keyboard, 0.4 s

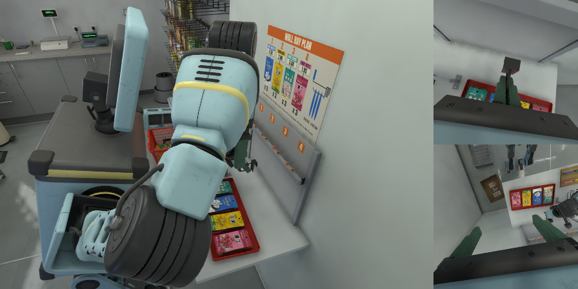R 27 302 406, 0 100 0, -30 0 96, 110. L 128 668 729, 52 84 17, 30 1 -95, 3. Base. Camera 1674, 0 59 80, 100 0 0

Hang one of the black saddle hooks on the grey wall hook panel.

L> d45 r43 s57 x3
